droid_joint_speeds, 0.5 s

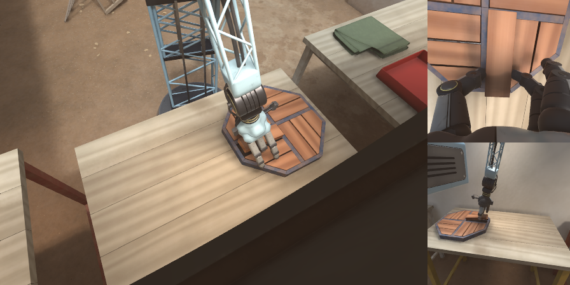R joints 9 68 18 107 -11 10 -6, 623 134 879, -4 25 -97, 96 27 3, 49, tips 0 -38 175, 30 95 177, 0 35 177, -30 95 176. Torso joints 787. Base. Camera 983 -105 1586, -47 12 -88, 22 97 1

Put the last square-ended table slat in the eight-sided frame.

[-0.01, 0.04, -0.01, -0.03, 0.00, -0.02, -0.01, 0.78, 0.000, 0.000, 0.000, 0.000, 0.000, 0.000, 0.000, 0.000, 0.000, 0.000, 0.000, 0.000, 0.000, 0.000, 0.000, 0.000]
